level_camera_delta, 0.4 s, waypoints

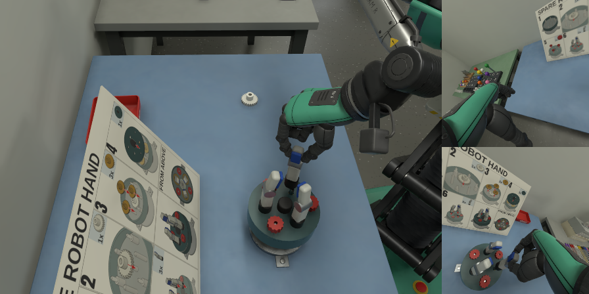R 132 481 373, 1 100 0, -90 1 44, 3, tips 15 34 123, 16 60 125, 6 44 69, -10 40 61, -21 39 55. L 342 445 75, 0 100 0, 75 0 66, 96, tips 15 12 123, 21 -106 124, 4 -106 125, -12 -107 122, -28 -104 102. Base. Camera 686, 2 78 62, 100 -2 0

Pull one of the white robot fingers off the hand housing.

R443509565499469499497t504534483i507465480m500500496r500501496l500501497 L500500501500500500500 B500500500
